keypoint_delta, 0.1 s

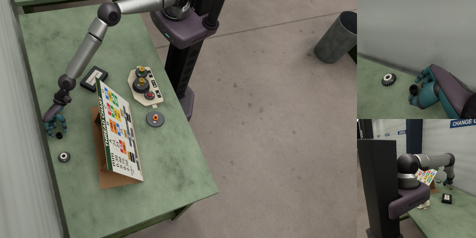R -328 1303 573, 30 79 -54, -88 1 -48, 23, tips 15 20 125, 15 72 126, 7 44 75, -10 40 66, -21 39 60. Base. Camera 1335, 16 87 46, 98 -18 0

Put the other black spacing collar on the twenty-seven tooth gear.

R501513496495500497506500503t500504500i500494500m500500500r499500500l500500501 B500500500
